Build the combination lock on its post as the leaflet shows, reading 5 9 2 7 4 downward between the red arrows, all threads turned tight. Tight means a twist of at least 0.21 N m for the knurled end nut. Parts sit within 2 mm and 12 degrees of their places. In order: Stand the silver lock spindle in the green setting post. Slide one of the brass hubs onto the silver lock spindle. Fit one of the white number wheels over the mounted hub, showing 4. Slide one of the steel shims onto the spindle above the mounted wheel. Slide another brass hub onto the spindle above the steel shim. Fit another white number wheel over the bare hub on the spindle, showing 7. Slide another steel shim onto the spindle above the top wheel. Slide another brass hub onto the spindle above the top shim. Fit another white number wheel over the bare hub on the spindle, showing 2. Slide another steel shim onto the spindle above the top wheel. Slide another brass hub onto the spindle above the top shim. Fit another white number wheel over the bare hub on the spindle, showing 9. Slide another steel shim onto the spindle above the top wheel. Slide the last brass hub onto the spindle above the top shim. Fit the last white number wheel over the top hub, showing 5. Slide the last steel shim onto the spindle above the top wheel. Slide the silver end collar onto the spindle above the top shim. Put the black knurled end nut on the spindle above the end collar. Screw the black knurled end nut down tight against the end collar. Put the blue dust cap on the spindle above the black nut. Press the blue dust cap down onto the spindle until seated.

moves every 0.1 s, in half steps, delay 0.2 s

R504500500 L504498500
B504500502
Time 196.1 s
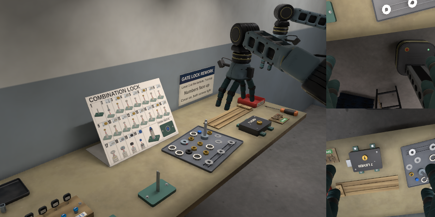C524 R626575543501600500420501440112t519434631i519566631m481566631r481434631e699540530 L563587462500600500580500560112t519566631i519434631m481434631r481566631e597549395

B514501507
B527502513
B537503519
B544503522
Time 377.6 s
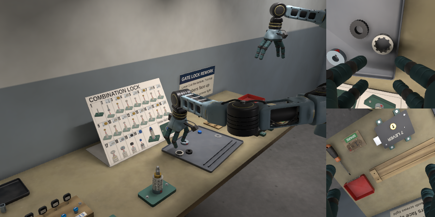C524 R639575591501600500404501471112t519434631i519566631m481566631r481434631e712535574 L518653509494597522443514419035t519525631i519475631m481475631r481525631e561589432

L505504510
hold
hold
hold
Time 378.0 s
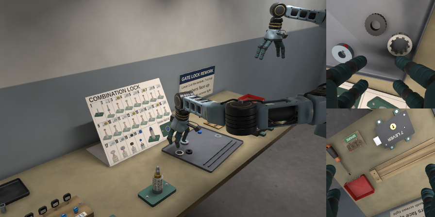C524 R639575591501600500404501471112t519434631i519566631m481566631r481434631e712535574 L519655512492597523447515416035t519525631i519475631m481475631r481525631e561590433

hold
L510514495
L515528491
L515534491
L510532493
hold
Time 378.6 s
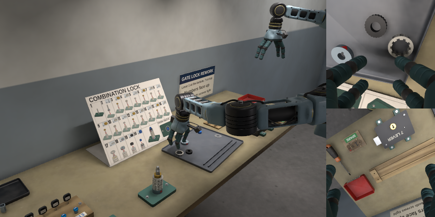C524 R639575591501600500404501471112t519434631i519566631m481566631r481434631e712535574 L520658512492597523447515416035t519525631i519475631m481475631r481525631e561590432

L502512500
L502504502
L502502506
L501500514
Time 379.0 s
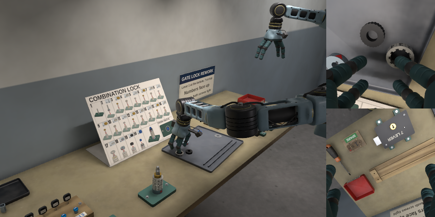C524 R639575591501600500404501471112t519434631i519566631m481566631r481434631e712535574 L521661511492597523447516416035t519525631i519475631m481475631r481525631e561591432

L499498522
L498498532
L496498538
L498498538
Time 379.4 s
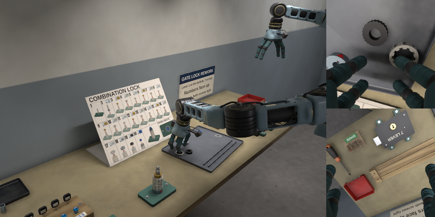C524 R639575591501600500404501471112t519434631i519566631m481566631r481434631e712535574 L521662513492597523447516416035t519525631i519475631m481475631r481525631e561592435

L498498534
L500498524
L501496516t500499500
L502492506
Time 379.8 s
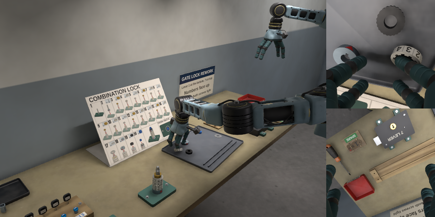C524 R639575591501600500404501471112t519434631i519566631m481566631r481434631e712535574 L520662519492597523447516416035t519526631i519475631m481475631r481525631e561593441

L502486498498500500500
L499482482486500495500
L496482468471498490500
L496484462463498486500
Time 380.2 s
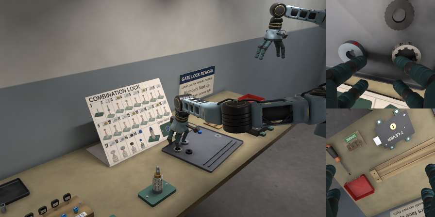C524 R639575591501600500404501471112t519434631i519566631m481566631r481434631e712535574 L520661520492597522447515416034t519525631i519475631m481475631r481525631e560592442

L496488464463498488500
L498490474473498492500
hold
hold
